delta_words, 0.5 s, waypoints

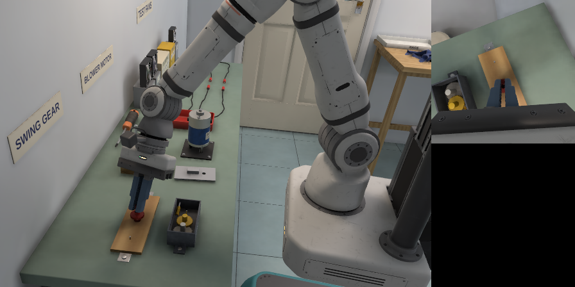R -129 538 627, -18 88 -44, -93 0 37, 6. Camera 589, 4 51 86, 100 -7 0

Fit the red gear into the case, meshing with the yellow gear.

R right 59 up 46 away 8 tipaway 0 close 6
